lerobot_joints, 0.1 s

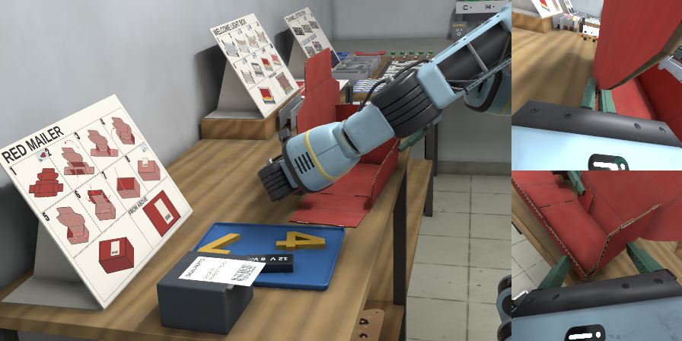R joints 0 11 -26 131 5 -58 -39, 376 -71 91, 71 43 -56, 70 -50 51, 103. L joints 70 25 -91 40 -12 73 -121, 520 113 53, -9 -97 -20, -100 10 -1, 7. Torso joints 495. Base. Camera 165 1534 541, 31 -90 -31, -95 -31 -6
{"right_j1.pos": -0.5, "right_j2.pos": 11.1, "right_j3.pos": -26.1, "right_j4.pos": 131.0, "right_j5.pos": 5.4, "right_j6.pos": -58.1, "right_j7.pos": -39.1, "right_grip.pos": 94, "left_j1.pos": 69.9, "left_j2.pos": 25.1, "left_j3.pos": -91.0, "left_j4.pos": 40.1, "left_j5.pos": -12.4, "left_j6.pos": 73.3, "left_j7.pos": -121.4, "left_grip.pos": 6, "t1.pos": 494.9, "forward.pos": 0.0, "left.pos": 0.0, "turn_left.pos": 0.0}

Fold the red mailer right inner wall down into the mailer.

{"right_j1.pos": 2.8, "right_j2.pos": 9.6, "right_j3.pos": -28.1, "right_j4.pos": 130.1, "right_j5.pos": 4.2, "right_j6.pos": -63.8, "right_j7.pos": -39.9, "right_grip.pos": 94, "left_j1.pos": 69.9, "left_j2.pos": 24.9, "left_j3.pos": -91.0, "left_j4.pos": 39.7, "left_j5.pos": -12.5, "left_j6.pos": 73.5, "left_j7.pos": -121.6, "left_grip.pos": 3, "t1.pos": 494.8, "forward.pos": 0.0, "left.pos": 0.0, "turn_left.pos": 0.0}
